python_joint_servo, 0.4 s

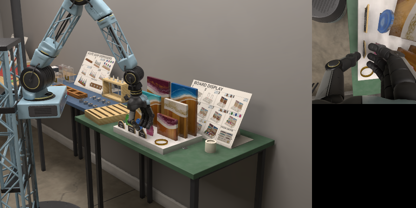R joints 19 27 5 127 14 21 -62, 581 -101 100, 12 10 -99, 82 56 15, 18, tips 0 -21 175, 30 20 178, 0 20 178, -30 20 178. Torso joints 528. Base. Camera 459 -2060 812, 10 95 -29, 99 -10 0
arm.servo_j([0.333, 0.480, 0.089, 2.220, 0.240, 0.362, -1.078])
arm.gripper.move(0.018)
arm.move_thumb(0.000, -0.021, 0.175)
arm.move_index(0.030, 0.020, 0.178)
arm.move_middle(0.000, 0.020, 0.178)
arm.move_ring(-0.030, 0.020, 0.178)
torso.move(0.528)
base.move(0.000, 0.000, 0.000)

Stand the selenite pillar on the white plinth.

arm.servo_j([0.359, 0.472, 0.079, 2.139, 0.199, 0.457, -1.116])
arm.gripper.move(0.045)
arm.move_thumb(0.000, -0.037, 0.176)
arm.move_index(0.030, 0.034, 0.178)
arm.move_middle(0.000, 0.034, 0.178)
arm.move_ring(-0.030, 0.034, 0.178)
